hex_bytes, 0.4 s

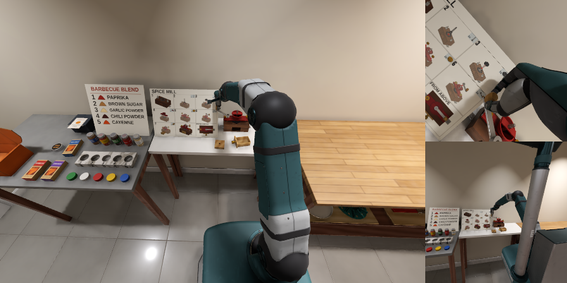R 30 534 736, -3 99 16, -17 -16 97, 8, tips 15 29 124, 15 61 125, 7 45 63. Base. Head 0 49. Camera 747, 0 75 66, 100 0 0

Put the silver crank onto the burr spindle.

562A6D86187A7CC8D9FFF800800800800800800800800800800800800800800
